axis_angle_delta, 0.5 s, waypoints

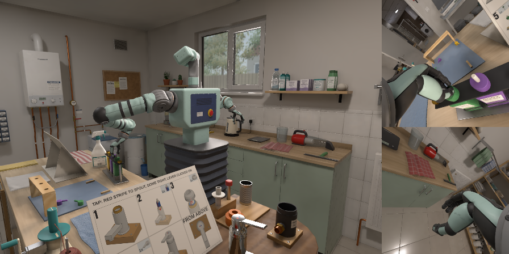R 30 -563 289, 0 0 -100, -72 -69 0, 40, tips 12 13 104, 18 66 105, 3 66 105. L 307 366 160, 1 0 -100, 18 -98 0, 5, tips 16 -32 103, 17 -52 105, 3 -49 104. Base. Camera -973 1001 571, 69 -70 -17, -71 -70 -1

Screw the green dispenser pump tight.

right position: 0.1 0.2 0.1; rotation: -0.97 0.24 0.02 0.1; gripper: 4.0; thumb: 0.0 0.0 0.0; index: 0.0 0.0 0.0; middle: 0.0 0.0 0.0
left position: -0.5 -0.1 0.8; rotation: -0.02 0.05 1.00 11.1; gripper: 5.6; thumb: -0.8 2.7 0.2; index: 0.0 -1.3 0.0; middle: 0.0 -2.6 0.3
base: 0.0 0.0 0.0
